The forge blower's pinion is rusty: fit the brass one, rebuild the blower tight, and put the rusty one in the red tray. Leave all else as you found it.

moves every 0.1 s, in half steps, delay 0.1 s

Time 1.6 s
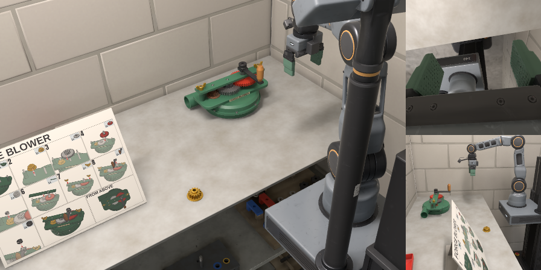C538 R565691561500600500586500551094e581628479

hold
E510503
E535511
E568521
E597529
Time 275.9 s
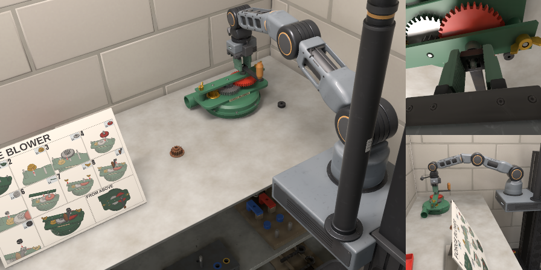C538 R523724622501600499587500550027e558659547

hold
hold
hold
R501502498
R501504498
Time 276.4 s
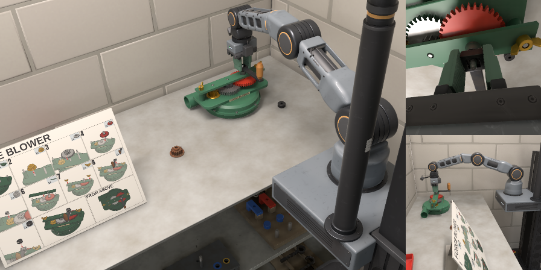C538 R523724622501600499587500550027e558659547

R500506500
R500504500
hold
R501500498
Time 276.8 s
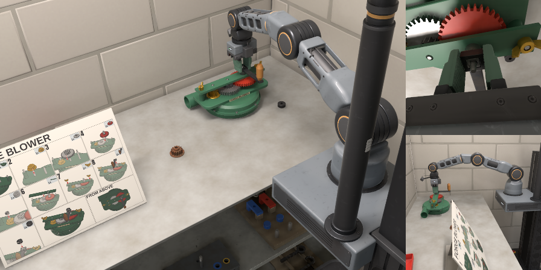C538 R523725622501600499587500550027e558659547

hold
hold
R500500500500500500519
hold
hold
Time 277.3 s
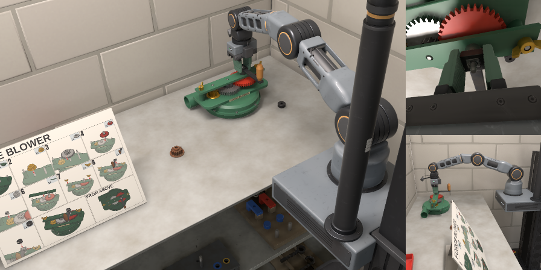C538 R523725622500600499587500550029e558659547

hold
hold
hold
R501496498
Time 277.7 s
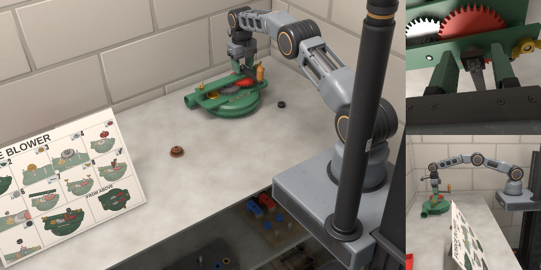C538 R523725622501600499587500550046e558659547

R504478498500496500500
R510460494500488500500
R537456485500464500500
R567466473500436500500
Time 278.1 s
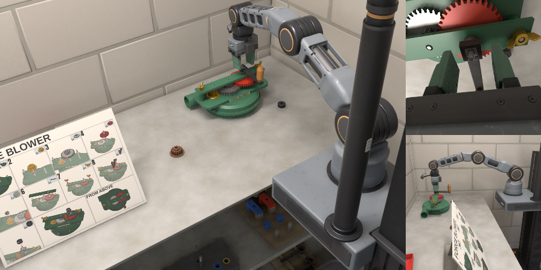C538 R526719620501600499580500560046e560652545

R586484465500418500500
R592504462500410500500
R590526463500410500500
R584540464500416500500
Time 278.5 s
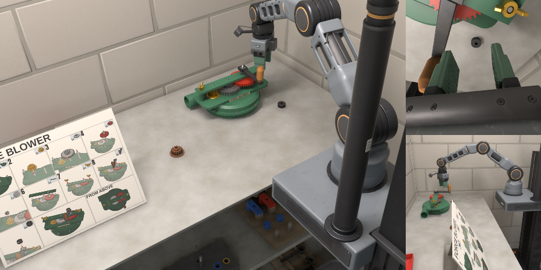C538 R545719612500600500529500596046e570636538

R575560468498426499500
R562574474498438499500
R543586482498454499500
R530588488500468500500
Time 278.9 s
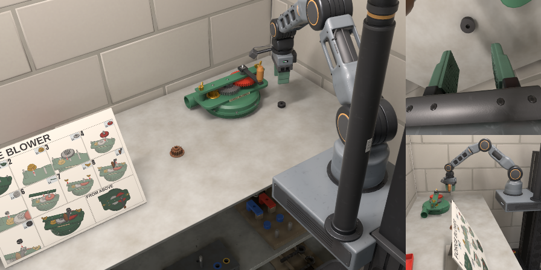C538 R559734606500600500483500599046e575635539

R517576491500482500500
R507554497
R501528498
hold
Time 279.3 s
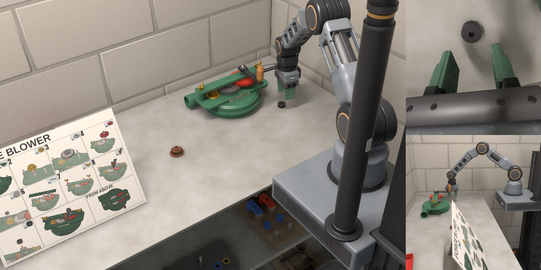C538 R561746605500600500475500597046e575640543

hold
hold
hold
R489514498
R481530496
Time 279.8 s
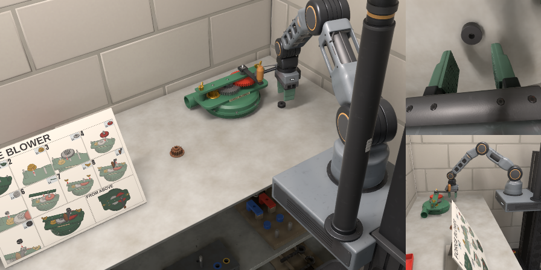C538 R560747605500600500475500597046e574641543

R481540496
R488540497
R494532499
R498524499
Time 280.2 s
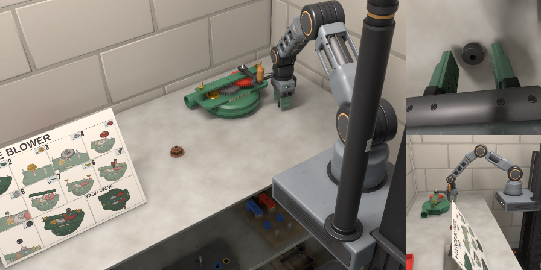C538 R557755604500600500476500597046e572646546

R500512500
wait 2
R500500500500500500460
R500500500500500500460
R500500500500500500460
hold
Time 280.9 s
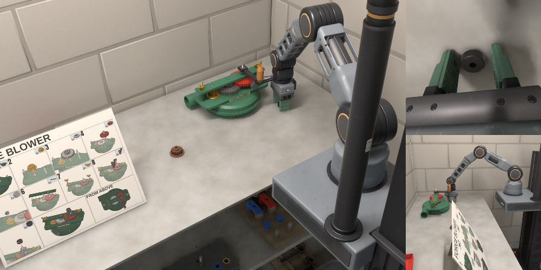C538 R557757605500600500476500597046e572647546

hold
R500500500500500500462
hold
hold
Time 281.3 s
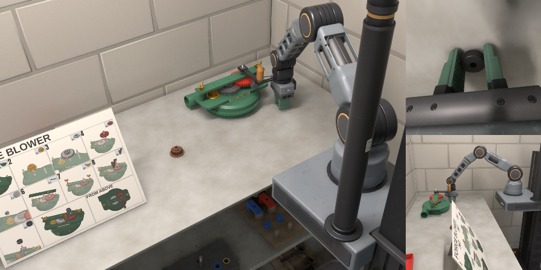C538 R557757605500600500476500597028e572647546

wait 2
R500482500
R500460500500498500500
R497434501500496500500
R495418501500494500500
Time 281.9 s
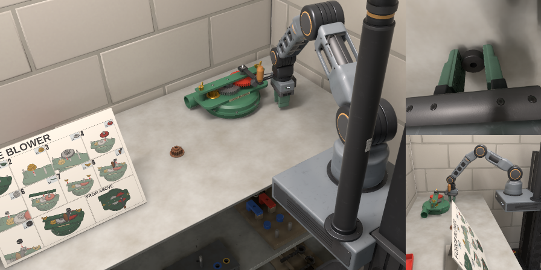C538 R557751604500600500475500597028e572642544

R487406506500488500500
R483402509500482500500
R473406514500472500500
R464410518498462499500
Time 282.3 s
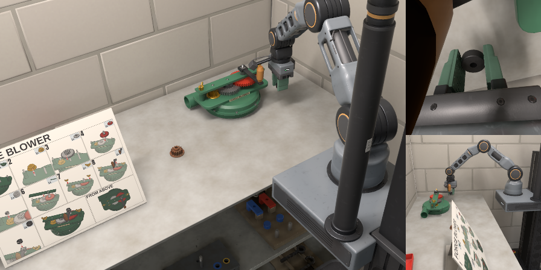C538 R554731606500600501464499593028e573634537

R451418524498450499500
R440430530500440500500
R427450536500426500500
R418468540500418500500
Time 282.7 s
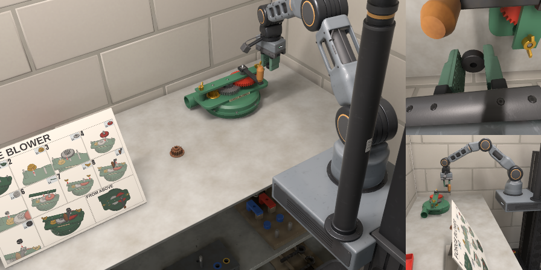C538 R543715612500600500431500572028e568636537

R414492542500414500500
R420512541499418502500
R442526531499440502500
R466530517502464501500
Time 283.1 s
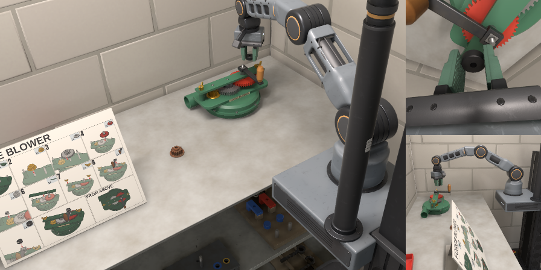C538 R526714620500600499402500520028e559652545

R486520508502484501500
hold
hold
R500498500500500500500
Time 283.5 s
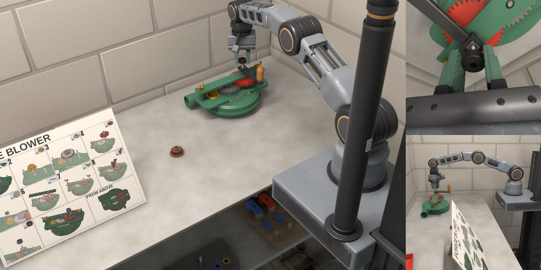C538 R523717622500600500400500509028e558655546

hold
hold
hold
R500504500
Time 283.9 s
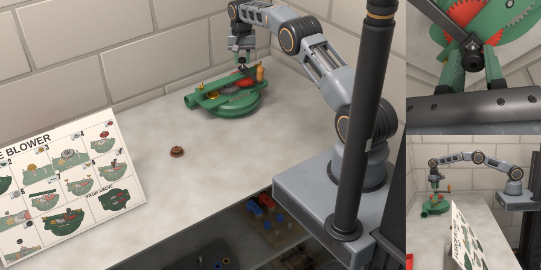C538 R523717622500600500400500509028e558655546

R500508500
R500510500
R501510498
R501510498
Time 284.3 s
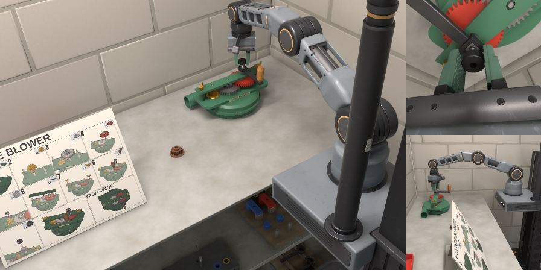C538 R523719622500600500400500509028e558656546

R500510500
R500510500
R500508500
R499506502
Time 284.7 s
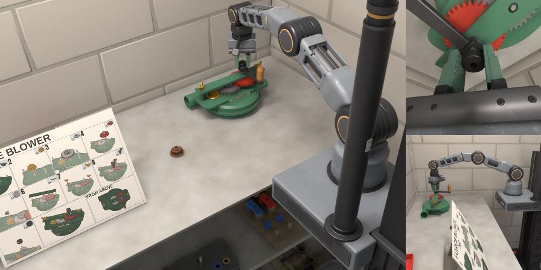C538 R523721622500600500400500509028e558656546

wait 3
R499506502
hold
hold
R499506502500544500500
R499504502500588500500
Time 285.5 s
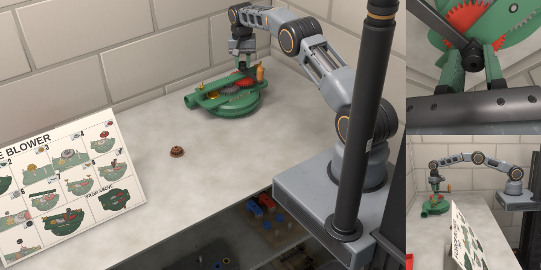C538 R523721622500600500401500512028e558656546

R499504502500606500500
R499502502502608501500
R499502502502608501500
R499502502500608500500
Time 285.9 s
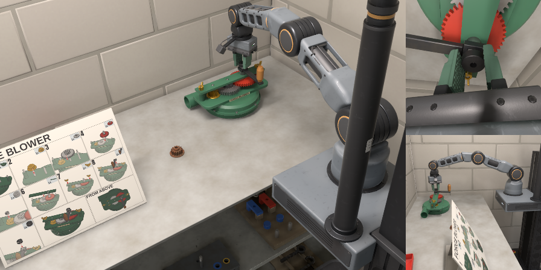C538 R523721622500600500437500578028e558656546

R499502502500608500500
R499502502503608499500
R499502502503608499500
R499502502500606500500
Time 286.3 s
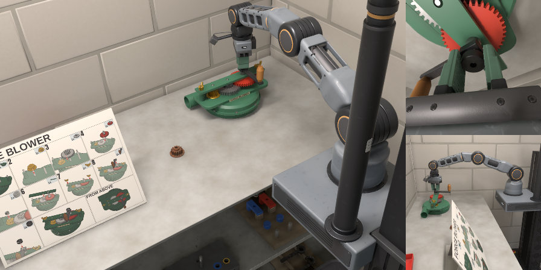C538 R523721622500600500512500599028e558656546

R499502502502606501500
R499502502503606499500
R499502502500608500500
R499502502500608500500
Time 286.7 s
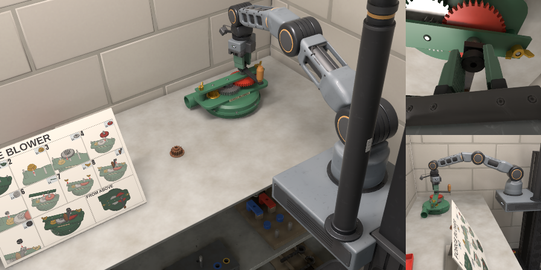C538 R523721622500600499579500562028e558657546

R499502502503606499500
R499502502503608499500
R499502502500608500500
R499502502500608500500
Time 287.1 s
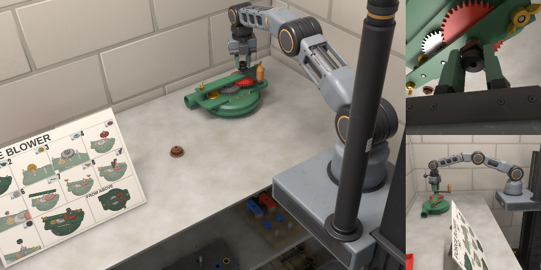C538 R523721622500600500599500487028e558657546

R499502502501608498500
R499502502501608498500
R497502501500606500500
R497502501500606500500
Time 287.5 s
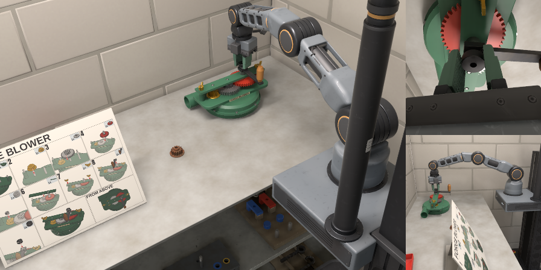C538 R523721622500600499560500420028e558657546

R499502502501608498500
R499502502501608498500
R499502502500606500500
R499502502502608501500
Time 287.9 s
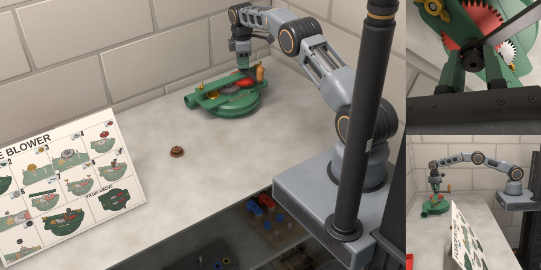C538 R523721622500600500485500401028e558657546

R499502502503608499500
R497502501500600500510
R497502501500562500509
hold
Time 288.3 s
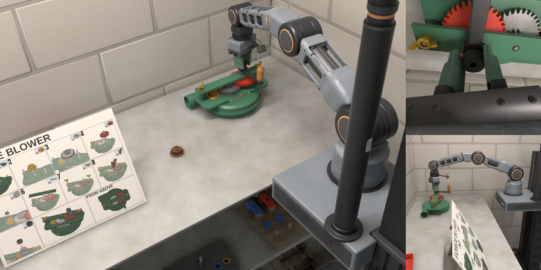C538 R523721622500600499423499437028e558656546

R499502502500504500500
hold
hold
hold
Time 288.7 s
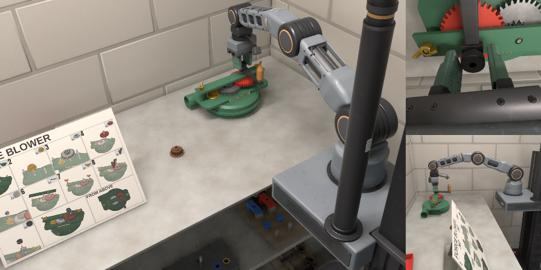C538 R523721622500600500420499440037e558657546

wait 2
R500498500500456500500
R500498500500412500500
R500498500500394500500
R500500500500394500500
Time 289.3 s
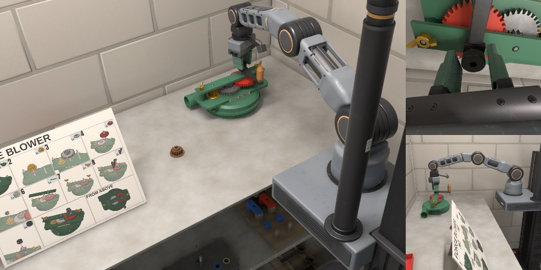C538 R523721622500600500451500413037e558657546

R500500500500394500500
R500500500500394500500
R500500500500394500500
R500500500500394500500
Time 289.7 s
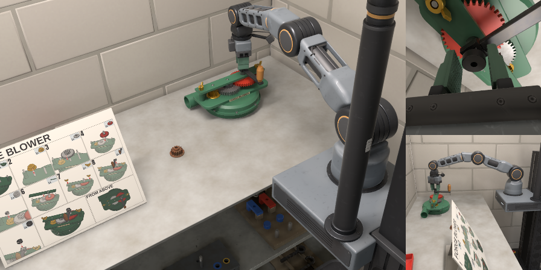C538 R523721622500600500527500404037e558656546

R500500500500394500500
R500500500500394500500
R500500500498394499500
R500500500498392499500
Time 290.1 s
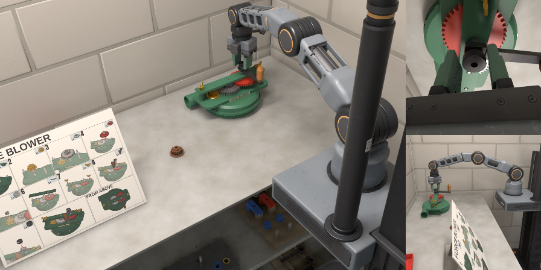C538 R523721622500600500587500451037e558657546

R500500500500394500500
R501500498500394500500
R501500498500394500500
R500500500500394500500
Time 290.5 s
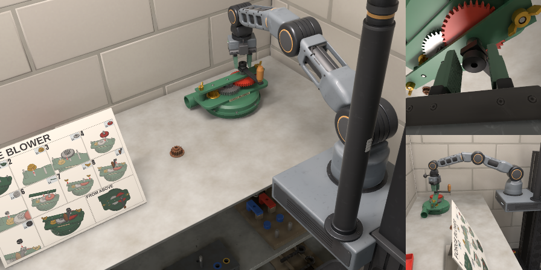C538 R523721622500600500596500527037e558656546

R500500500500394500500
R500498500500394500500
R500500500500394500500
R500500500500394500500
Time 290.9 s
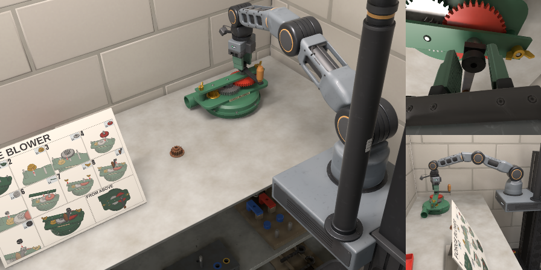C538 R523721622500600500549500587037e558656546

R500500500501394498500
R500498500501394498500
R500500500498394499500
R500500500498400499500
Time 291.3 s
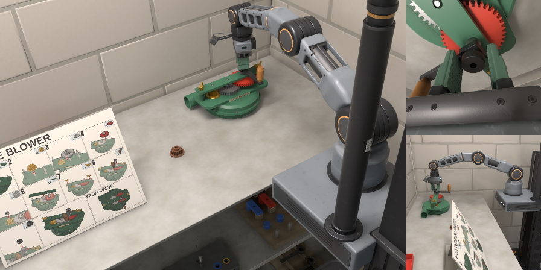C538 R523721622500600500472500596037e558656546

R500500500500438500500
R500500500500476500500
hold
R500500500500500500463
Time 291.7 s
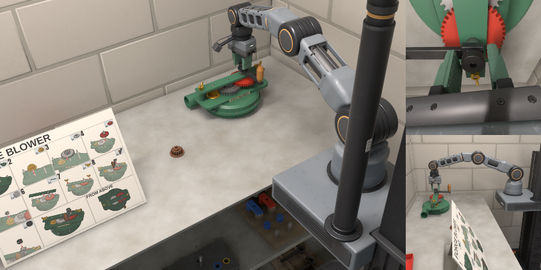C538 R523721622500600500438500579037e558656546

R500500500
hold
hold
hold
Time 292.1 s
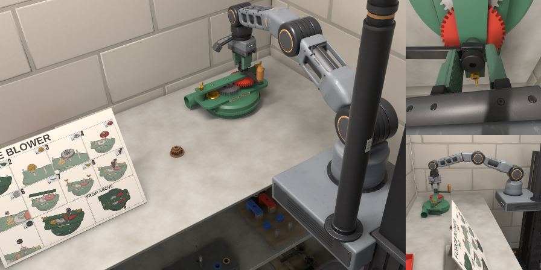C538 R523721622500600500439500579028e558656546

hold
R499500502500508500500
R499502502502544501500
R499502502502584501500
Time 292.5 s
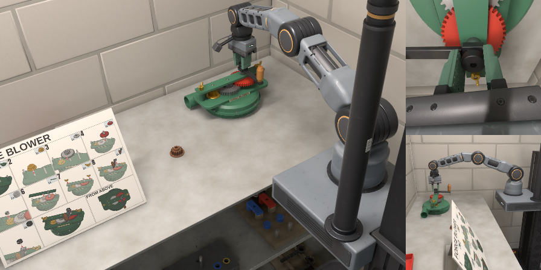C538 R523721622500600500443500582028e558656546

R499502502500602500500
R499502502502606501500
R499502502502606501500
R500502500502606501500
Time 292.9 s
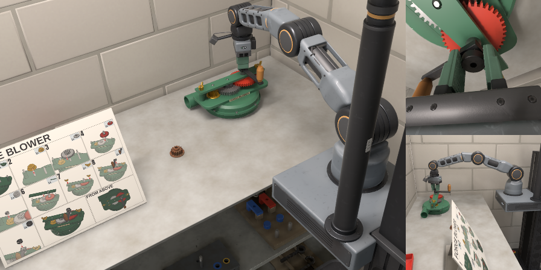C538 R523721622500600500514500599028e558657546

R500502500502606501500
R500502500500608500500
R500502500501608498500
R500502500501606498500
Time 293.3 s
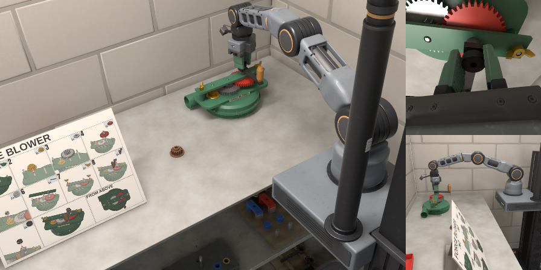C538 R523721622500600499580500560028e558657546

R500502500500606500500
R500502500503606499500
R498502499501606498500
R498502499500606500500
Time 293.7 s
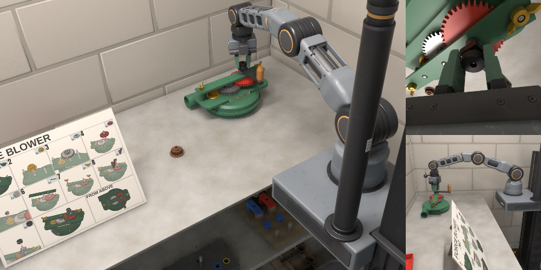C538 R523721622500600500599500486028e558656546

R498502499500606500500
R498502499500608500500
R498502499500608500500
R497502501500606500500
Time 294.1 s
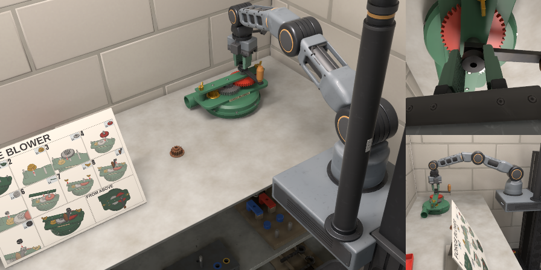C538 R523721622500600500559500419028e558656546

R497502501500606500500
R497502501500606500500
R497502501500606500500
R497502501502606501500
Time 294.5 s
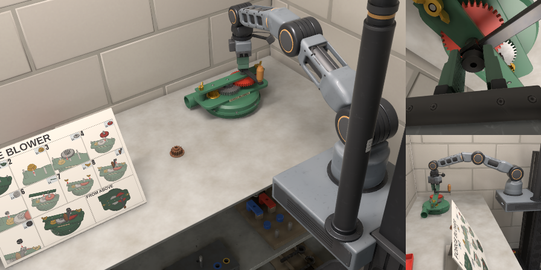C538 R523721622500600500485500401028e558656546

R497502501502606501500
R497502501500600500510
R497502501500564500509
hold
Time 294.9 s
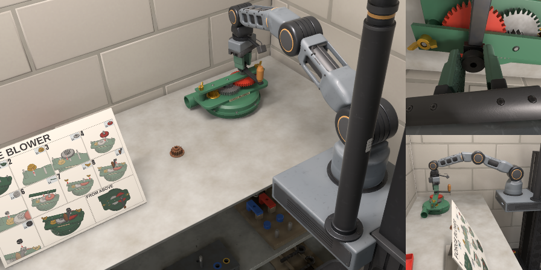C538 R523721622500600500423500437028e558656546

hold
hold
hold
hold
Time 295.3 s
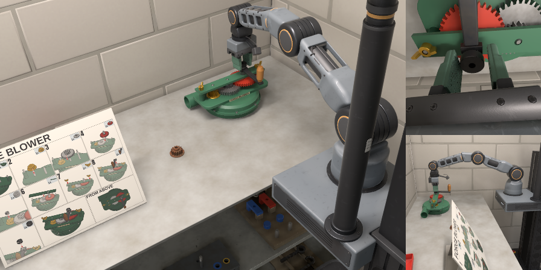C538 R523722622500600500420500440037e558656546

hold
R502498501500456500500
R502498501500414500500
R500498500500396500500
R500500500500394500500
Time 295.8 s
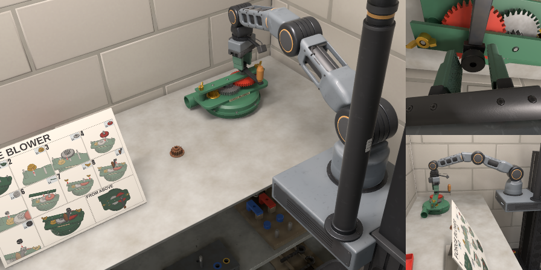C538 R523721622500600500450500413037e558656546

R500500500500392500500
R500500500500392500500
R500500500500394500500
R500500500500394500500
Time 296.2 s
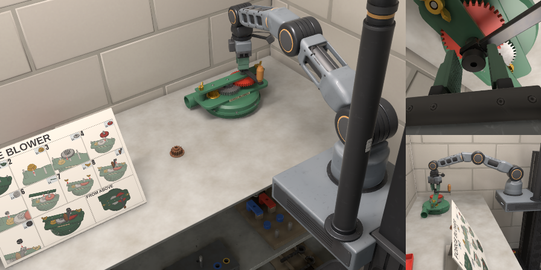C538 R523721622500600500527500404037e558656546

R500500500500394500500
R500500500500394500500
R500500500498394499500
R500500500498394499500
